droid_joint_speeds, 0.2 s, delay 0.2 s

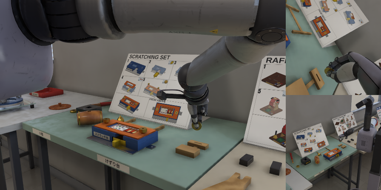R joints 109 92 41 124 -155 -39 70, 437 -301 73, 15 -3 -99, 99 -5 15, 0, tips 11 34 104, 21 43 104, 5 43 105, -8 36 47. Torso joints 762. Base. Camera -290 -397 315, 92 34 -20, 34 -94 -2

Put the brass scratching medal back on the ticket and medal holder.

[1.67, -0.16, -1.67, 0.13, 0.01, -0.07, 0.27, 1.00, 0.005, 0.001, 0.000, 0.002, 0.007, 0.003, 0.000, 0.000, 0.000, 0.000, 0.000, 0.000, -0.083, 0.000, 0.000, 0.00]
